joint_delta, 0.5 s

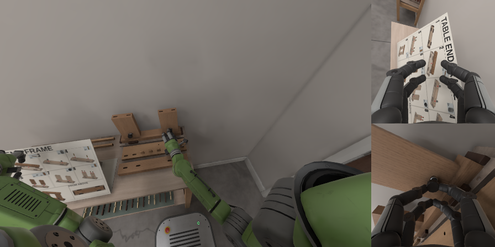R joints -32 -30 48 71 97 24 49, 584 18 933, 97 20 -10, -1 -41 -91, 17, tips 16 -16 146, 18 17 145, -18 4 146, -18 -5 145. L joints 50 -27 81 91 135 126 -94, 376 552 1130, 45 54 -71, 88 -13 46, 29, tips 18 23 147, 18 -23 147, -18 -23 147, -18 22 146. Torso joints 709. Base. Camera 109 -11 1553, 65 -12 -75, -17 -98 0

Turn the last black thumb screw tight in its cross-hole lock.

R503514466523480494556485t502511496i499485494m500485492r500515493 L499498501502498501500496t500498500i500502500m500503499r500500500 B500500500
